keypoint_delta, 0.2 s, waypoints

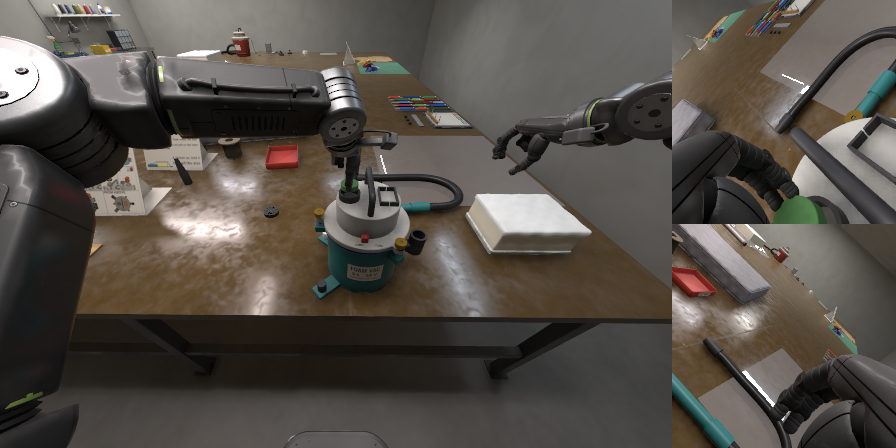R 343 216 413, -5 97 25, -20 -26 95, 32, tips 12 17 105, 20 62 105, 5 61 105, -8 34 55, -18 33 50. L 32 268 425, 0 100 0, -17 0 -99, 33, tips 12 -14 104, 20 -60 105, 5 -61 105, -8 -36 47, -18 -35 43. Base. Head 0 43. Camera 570, 0 68 73, 100 0 0

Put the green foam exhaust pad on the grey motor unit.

R500500500501501496499499504t500500500i500501500r500500499l500500500 L499503501505500516500499486t502484497i499508498m501508497r500500500l500500500 B500500500 E501500
